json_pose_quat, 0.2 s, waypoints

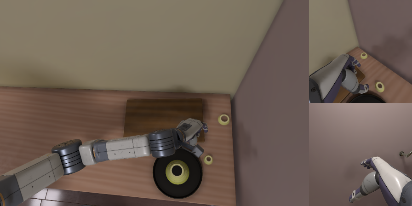R 499 -62 483, 45 89 -8, 89 -44 8, 96, tips 15 -12 123, 21 106 124, 4 106 125, -13 107 122, -28 104 102. L 532 613 81, 41 -9 -91, -21 -98 0, 42, tips 15 -8 124, 15 -86 125, 6 -44 74, -10 -41 65, -22 -39 60. Camera 499 398 858, -20 37 -91, 96 26 -11
{"right": {"position": [0.499, -0.062, 0.483], "rotation": [0.333, -0.611, -0.410, -0.590], "gripper": 0.096, "thumb": [0.015, -0.012, 0.123], "index": [0.021, 0.106, 0.124], "middle": [0.004, 0.106, 0.125], "ring": [-0.013, 0.107, 0.122], "little": [-0.028, 0.104, 0.102]}, "left": {"position": [0.532, 0.613, 0.081], "rotation": [0.022, 0.971, -0.101, 0.214], "gripper": 0.042, "thumb": [0.015, -0.008, 0.124], "index": [0.015, -0.086, 0.125], "middle": [0.006, -0.044, 0.074], "ring": [-0.010, -0.041, 0.065], "little": [-0.022, -0.039, 0.060]}}

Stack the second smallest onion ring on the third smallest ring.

{"right": {"position": [0.500, -0.062, 0.483], "rotation": [0.332, -0.611, -0.409, -0.591]}, "left": {"position": [0.558, 0.661, 0.071], "rotation": [0.021, 0.970, -0.088, 0.224], "thumb": [0.015, -0.007, 0.124], "ring": [-0.010, -0.041, 0.066], "little": [-0.021, -0.039, 0.060]}}
